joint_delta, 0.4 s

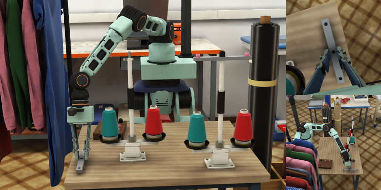R joints 21 70 -24 69 50 39 -66, 610 -345 34, 26 0 -96, 1 -100 0, 21. Torso joints 369. Base. Camera 2078 -131 656, -97 2 -26, 2 100 -2

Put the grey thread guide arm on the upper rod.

R452381453641513495553490 T502 B500500500
